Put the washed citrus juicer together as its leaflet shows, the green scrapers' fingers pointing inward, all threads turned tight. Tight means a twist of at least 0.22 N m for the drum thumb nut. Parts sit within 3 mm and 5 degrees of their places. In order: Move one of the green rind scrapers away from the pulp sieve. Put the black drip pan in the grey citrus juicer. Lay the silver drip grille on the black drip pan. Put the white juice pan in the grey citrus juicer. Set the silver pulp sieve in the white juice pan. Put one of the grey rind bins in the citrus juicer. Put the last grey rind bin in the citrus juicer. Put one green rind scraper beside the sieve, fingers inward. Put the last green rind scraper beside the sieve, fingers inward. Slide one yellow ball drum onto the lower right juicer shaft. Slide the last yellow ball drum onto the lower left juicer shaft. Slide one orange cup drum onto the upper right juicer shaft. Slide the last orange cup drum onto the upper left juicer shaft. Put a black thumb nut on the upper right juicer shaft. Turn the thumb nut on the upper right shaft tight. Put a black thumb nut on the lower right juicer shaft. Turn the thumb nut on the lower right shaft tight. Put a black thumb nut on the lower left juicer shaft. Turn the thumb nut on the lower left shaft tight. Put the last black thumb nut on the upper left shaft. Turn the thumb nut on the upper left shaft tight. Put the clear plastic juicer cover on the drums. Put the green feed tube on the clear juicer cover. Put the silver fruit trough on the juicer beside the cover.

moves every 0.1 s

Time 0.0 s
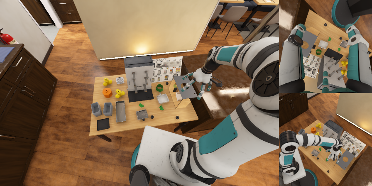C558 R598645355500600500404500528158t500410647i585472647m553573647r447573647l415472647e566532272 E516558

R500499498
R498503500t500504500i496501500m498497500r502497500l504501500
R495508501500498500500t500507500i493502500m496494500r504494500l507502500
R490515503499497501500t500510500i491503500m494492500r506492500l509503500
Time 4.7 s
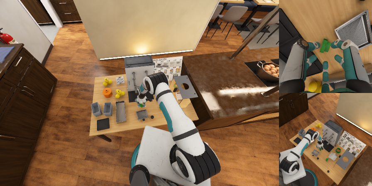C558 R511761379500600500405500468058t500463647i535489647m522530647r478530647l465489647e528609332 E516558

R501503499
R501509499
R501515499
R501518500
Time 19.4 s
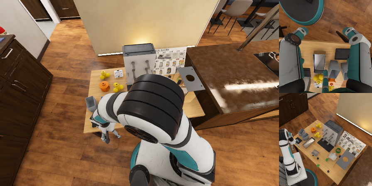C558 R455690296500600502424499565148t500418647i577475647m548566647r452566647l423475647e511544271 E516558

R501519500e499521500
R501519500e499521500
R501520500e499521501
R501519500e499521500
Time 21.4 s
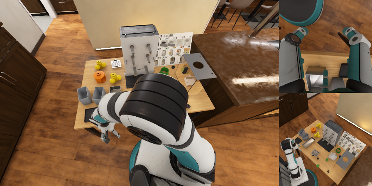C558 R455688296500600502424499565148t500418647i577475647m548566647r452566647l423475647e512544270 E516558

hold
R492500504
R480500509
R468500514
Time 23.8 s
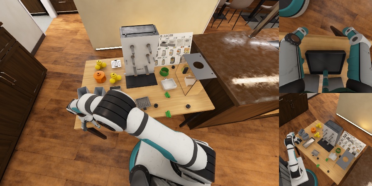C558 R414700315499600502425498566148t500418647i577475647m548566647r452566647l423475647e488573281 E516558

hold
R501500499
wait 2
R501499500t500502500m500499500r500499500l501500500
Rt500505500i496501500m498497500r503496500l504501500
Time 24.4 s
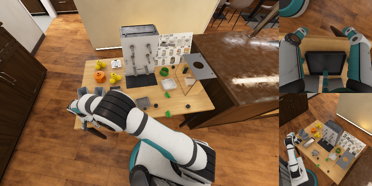C558 R414701315499600502425498566146t500419647i577475647m548566647r452566647l423475647e488574281 E516558

Rt500508500i493502500m495494500r505494500l507502500
Rt500510500i491503500m494492500r506492500l509503500
Rt500508500i490503500m494491500r506491500l510503500
Rt500506500i490503500m494491500r506491500l510503500
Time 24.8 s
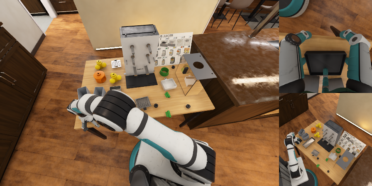C558 R414701315499600502425498566125t500430647i567478647m543558647r459556647l432477647e488574281 E516558

Rt500505500i492503500m501501500r502497500l498499500
Rt500505500i497501500r502497500l497500500
Rt500503500i501500500m499500500r500500499l500501500
Ri491503499m491490500r507491499l512505500
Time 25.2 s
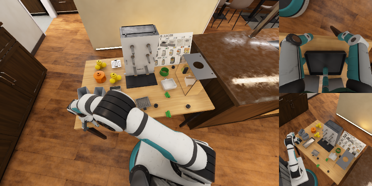C558 R414701315499600502425498566119t500435647i562480647m543558647r462553646l431477647e488574281 E516558

Rt500511500i476508497m482477499r515479498l528509499
Rt500522498i463512492m474466494r523469493l541514494
Rt500522497i469510492m473465493r519473492l541515493
Rt500492500i518494502m493497500r489516502l505505500
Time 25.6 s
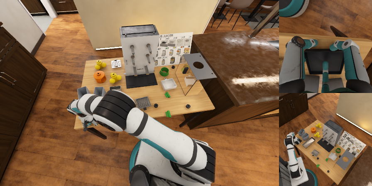C558 R414701315499600502425498566082t500454645i530490641m545551646r481526641l437473646e488574281 E516558

Rm490499500r482525505l505506500
Rm489499500l506508500
Rm489495500r491512500l508509500
Rm489493500r494508500l510510500
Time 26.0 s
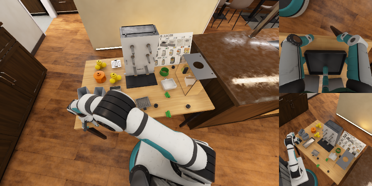C558 R414701315499600502425498566114t500438647i558481647m542557646r464550646l434476646e488574281 E516558

Ri502499500m488491500l511511500
Rm487490500r497504500l513511500
Rm487488500l515511500
Rm486487500r499501500l516511500
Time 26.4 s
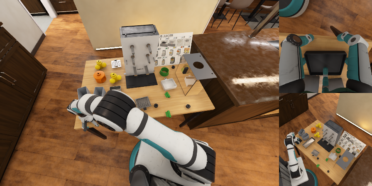C558 R414701315499600502425498566118t500437647i560481647m542557646r461554646l433478646e488574281 E516558

Rm485486500r502498500l518511500
Rm484485500r502497500l519511500
Rm483484499l521512499
Rm482482499r502498500l522512499
R501498500m482481499r501498500l524512499
R501496500m481480499l525513499
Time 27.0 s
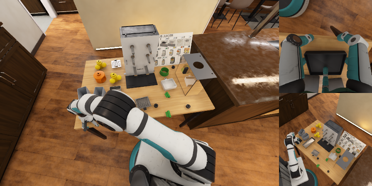C558 R414701315499600502425498566115t500437647i560481647m542556646r463551646l433478646e488574281 E516558

R501493500m480480499l526513499
R501489499m478479498l527514498
R501485499m477478498l528514498
R500484500m476478497l529515497
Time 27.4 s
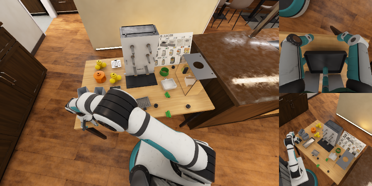C558 R414696315499600502425498566114t500437647i560481647m542556646r463551646l434478646e490571281 E516558

R500484500m475477497l530516497
R501486500m474476497l531517497
R502490499m473475496l532517496
Rm472474496l533518496
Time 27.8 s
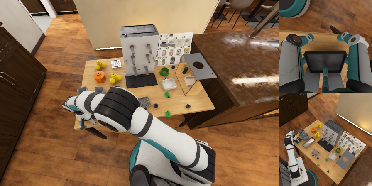C558 R414691315499600502425498566114t500437647i560481647m542555646r463551646l434477646e491568280 E516558

Rm471474495l535518495
Rm470473495l536519495
Rm470472495l537520495
R504497500500500499500m469472494l537520494
R512493500500500498500m468471494l538521493
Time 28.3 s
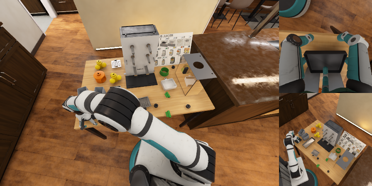C558 R415691315499600502425498566114t500437647i560481647m542555646r463551646l434477646e491568280 E516558

R522489500500500497500m467470493l539522493
R534484502500500495500m466469493l540522493
R544481505499500494500m465469492l540523492
R551481509499499495500m465468492l541523492
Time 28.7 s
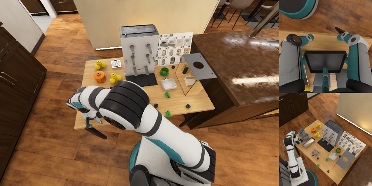C558 R426686315505600502425503566114t500437647i560481647m542555646r463551646l435477646e499559280 E516558

R555484513499499496500m464468492
R557487518498499498500l542524492
R556491523
R554494528500501500500m463468491l542525491
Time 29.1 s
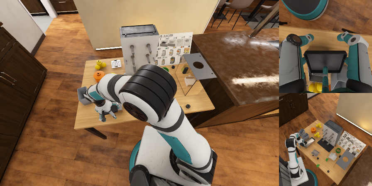C558 R454679324509600499424507565114t500437647i560481647m542555646r463551646l434477646e512549281 E516558

R551497532501501502500
R548500536501502502500
R547502539502502502500
R545504541503502502500m463468491l542526491
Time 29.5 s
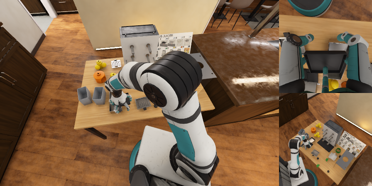C558 R475679339505600500425504566114t500437647i560481647m542556646r463551646l434477646e523545287 E516558

R544506542504502502500
R544508541504502501500m462469491l541526491
R544509541
R542511541503501501500
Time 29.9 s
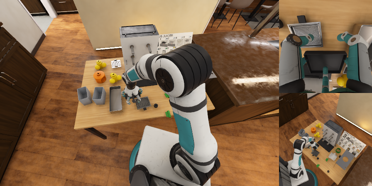C558 R495683358503600504427499568114t500437647i560481647m541556646r463551646l434478646e530547296 E516558

R540512542503502502500
R536513542504502502500l542526491
R528513543504502502500
R519511541504502502500
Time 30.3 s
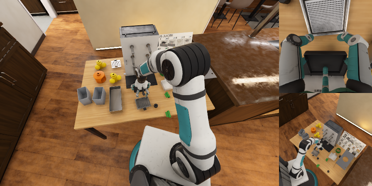C558 R510689378499600508429494570114t500437647i560481647m541557646r463551646l434478646e536553307 E516558

R510508538504501501500
R503506532503501501500l541527491
R500504525
R499502518
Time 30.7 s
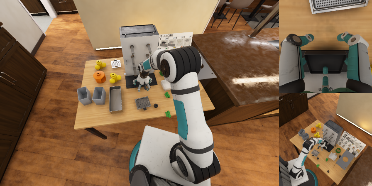C558 R512693392498599511430491571114t500437647i560481647m541557646r463551646l433479646e537561314 E516558

R498501511l542526491
hold
R500499499501500500500
hold
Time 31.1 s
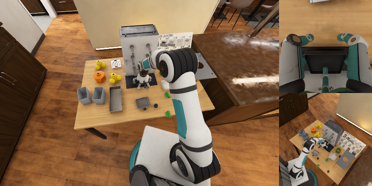C558 R512694395498599511430490571114t500437647i560481647m541557646r463551646l433479646e537563316 E516558

hold
Rl542525491
R501498499
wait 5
R500498499
hold
R500498499l543524491
hold
hold
R500500500
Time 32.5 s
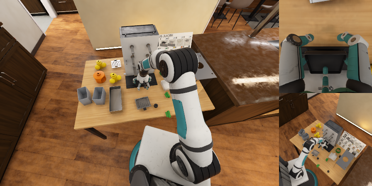C558 R512693395498599512430490571114t500437647i560481647m541557646r463551646l433479646e537563316 E516558

R500501502
R499503504
R499504505
R500506505501499501500
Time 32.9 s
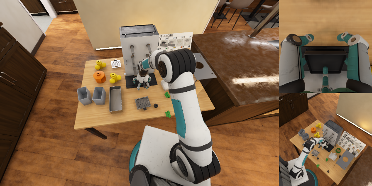C558 R511695397498599512430490571114t500437647i560481647m541557646r463551646l433479646e536565318 E516558

R500507503
R500506501m463467491
R500504500
R501503499
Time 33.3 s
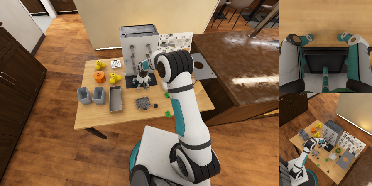C558 R511699399497599512430489570114t500437647i560481647m541557646r463551646l433479646e536567319 E516558

R501502498l543524491
R501500497
hold
R500500498m464467491l543523491
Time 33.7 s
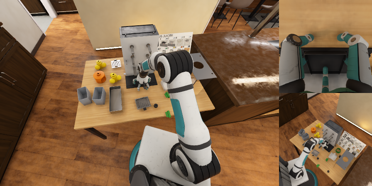C558 R511699398498599513430489570114t500437647i560481647m541557646r463551646l433479646e536567319 E516558

hold
hold
Rt500494500i506498500m467471494r496505500l538522494
Rt500490500i509497500m468474496r494508500l535521496
Rt500488500i512496500m470477499r493510501l532520499
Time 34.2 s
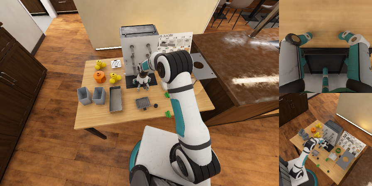C558 R511699398498599513430490570124t500430647i566479647m540558646r459556647l433479646e536567319 E516558

Rt500488500i512496500m473480501r493510500l528519501
Rt500490500i509497500m476482502r495508500l526518502
Rm478483502l525517502
Rm480484502l524516502
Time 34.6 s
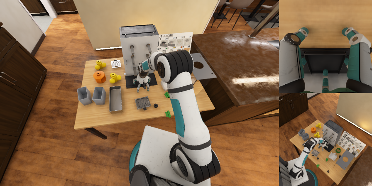C558 R511699398497599513430489570139t500418647i576475647m539559649r453565647l431480649e536567319 E516558

Rt500500499m481485501l522515501
Rt500501500m483486501l520514501
Rm485487501l519513501
Rm486488500l517512500
Rm488490500l515511501
Rm490491500l514510501
Rm491492500l512509501
Rm493493501l510508501
Rt500498500i503499500m495496501r498502500l507506501
Rt500496500i504499500m498499501r497503500l503505501
Rm499500501l501503501
Rm501501501r499501500l499502501
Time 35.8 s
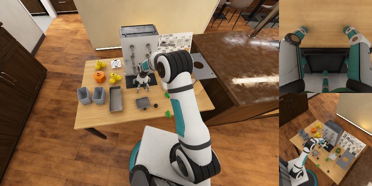C558 R511699398498599513430489571147t500415647i580474647m542562649r450568647l430480650e536567319 E516558

Rm502502500l497500500
Rm504503499l495499499
Rm505504499l493498499
Rm506505498l492497498
Rm505504498l492496498
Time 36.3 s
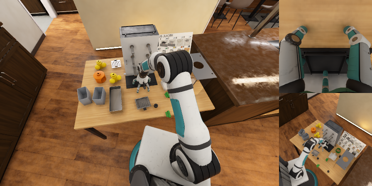C558 R511699398498599512430490570151t500415647i580474647m547566648r450568647l423478648e536567319 E516558

Rl494496498
Rl497497499
Rl499498499
hold
R501497498t500505500i498501500m498498500r502498500l503500500
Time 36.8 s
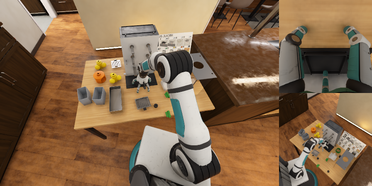C558 R511699398497599512430489570153t500415647i580474647m549568647r450568647l420474647e536567319 E516558

R501494497t500508500i494502500m496495500r504495500l506501500
R502490493t500511500i491503500m495492500r506492500l508502500
R502487487t500509500i490503500m494491500r506491500l510503500
R504484478500502500500t500507500i491503500m498497500r505492500l509503500
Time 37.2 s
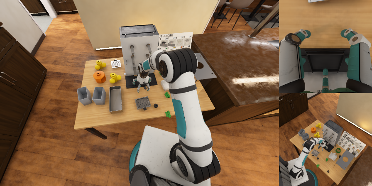C558 R512695394497599512430489571130t500427647i570477647m543559647r457559647l430477647e537563316 E516558

R506482469500503500500t500505500i497501500m497497500r502497500l504502500
R510481461499506501500i497501500m498497500r502498500l503501500
R515482455498511501500t500500501i491503500m494491500r506492500l509503500
R521483453498516501500t500495500i500500499m500500499r501500500l501500500
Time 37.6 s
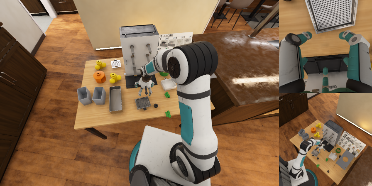C558 R517687376498599512440489579119t500430647i563480647m539554647r461554647l437479647e540551306 E516558

R525485453497520502500t500499500i500500499m500500499r500501500l499500500
R528485454497523502500t500502499m501502500r498503500l497499500
R530486454497525501500
R531487454497526501500
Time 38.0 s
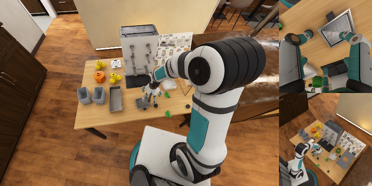C558 R529681356498600509473491596122t500431647i565479646m540556647r460556647l435479647e546540291 E516558

R531487454498525500500
R529488457498523500500
R525490461498521500500
R520493469498518500500
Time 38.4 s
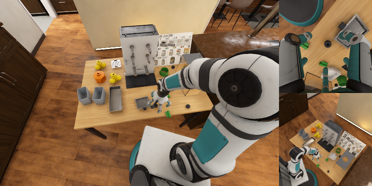C558 R541677338500600507507493600121t500431647i565479646m540556647r460556647l435479647e553533276 E516558

R515495477499513500500
R509496486499507499500
R504498494499503499500
hold
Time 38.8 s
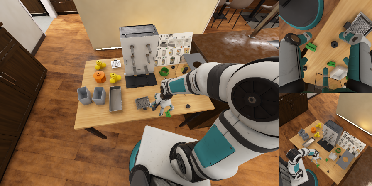C558 R544676333502600506517494598121t500431647i565479646m540556647r460556647l435479647e554531270 E516558

hold
hold
hold
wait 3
R501500499 B502502502
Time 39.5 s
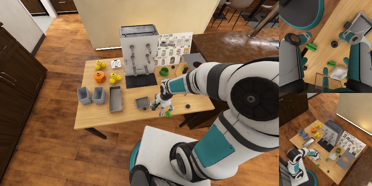C558 R544676333502600506517494598121t500431647i565479646m540556647r460556647l435479647e554531270 E516558

B508507509
B517514518
B525522526
B532529534
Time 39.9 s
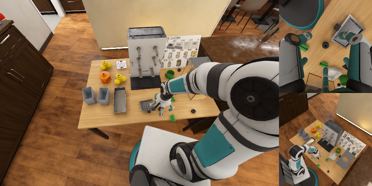C558 R544676333502600506517494598121t500431647i565479646m540556647r460556647l435479647e554531271 E516558

B538535541
B542540546
B545543550
B546544552
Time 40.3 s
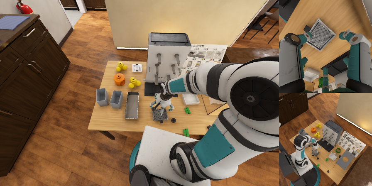C558 R544676333502600506517494598121t500431647i565479646m540556647r460556647l435479647e556531267 E516558

B546543551
B544542549
R501499499 B541539546
B537534541
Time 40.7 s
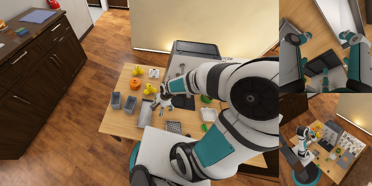C558 R544676333502600506517494598121t500431647i565479646m540556647r460556647l435479647e556531267 E516558

B532528534
B525522527
B516515518
B507507508
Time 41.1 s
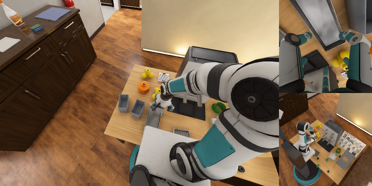C558 R545676332502600506517494598121t500431647i565479646m540556647r460556647l435479647e555531269 E516558

hold
hold
hold
hold
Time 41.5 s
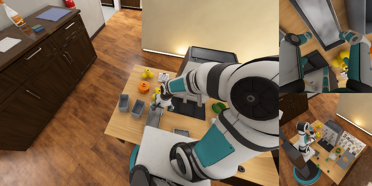C558 R544676333502600506517494598121t500431647i565479646m540556647r460556647l435479647e554531270 E516558

hold
hold
R501498509500503500500
R501497521499506500500
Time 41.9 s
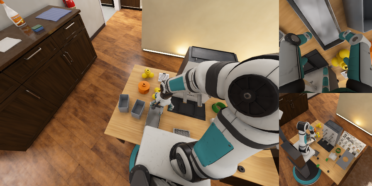C558 R544675336502600506520494598121t500431647i565479646m540556647r460556647l435479647e554531272 E516558

R501496534499510500500
R502495545499513500500
R504496553498516499500
R505498558498518499500
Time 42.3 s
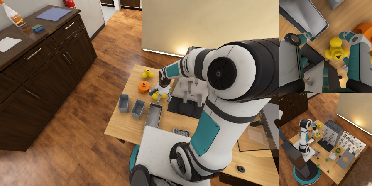C558 R545674357504600502541497591121t500431647i565479646m540556647r460556647l435479647e553536285 E516558

R506500560498519499500
R507502560499519500500
R508504558499519500500
R509505557500518499500
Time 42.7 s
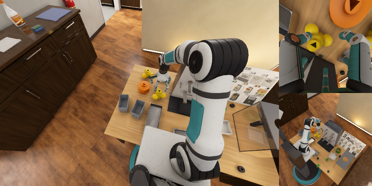C558 R548675380504600497563500578121t500431647i565479646m540556647r460556647l435479647e553547304 E516558

R510507555501517498500
R512508553501517498500
R513510550501516499500
R512512547502515499500
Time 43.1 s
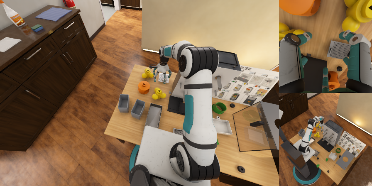C558 R554680407506600495583498556121t500431647i565479646m540556647r460556647l435479647e554564320 E516558

R511512541503513499500
R510511535503511499500
R508509526503508499500
R505506516503505499500
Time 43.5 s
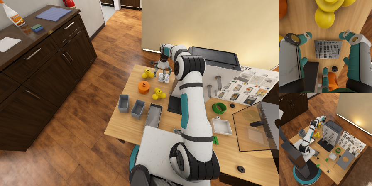C558 R557686421507600497590495543121t500431647i566479646m540556647r460556647l435479647e556579329 E516558

R503502507
hold
hold
R500499499
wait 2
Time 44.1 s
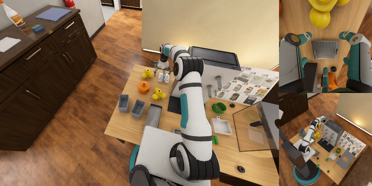C558 R558686423507600499591494542121t500431647i566479646m540556647r460556647l435479647e556581330 E516558

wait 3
R500498499
hold
R501498498
hold
hold
R501503499500501500500
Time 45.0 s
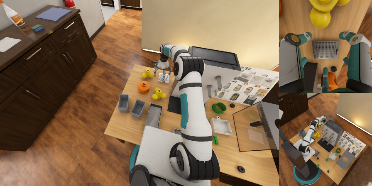C558 R558686423507600499591494542121t500431647i566479646m540556647r460556647l435479647e556581330 E516558

R501509499
R502515499
R503518499
R503518499
